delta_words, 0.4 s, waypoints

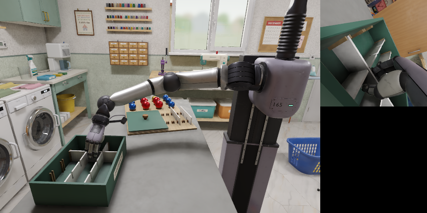R -238 399 560, -20 98 -9, -2 -10 -100, 12, tips 12 27 105, 20 51 105, 5 52 105, -9 34 55. Base. Camera 1315, 1 34 94, 100 -2 0

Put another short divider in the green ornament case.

R right 6 up 71 ccw 2 open 1t500500500i500500500m500501500r500500500 B500500500
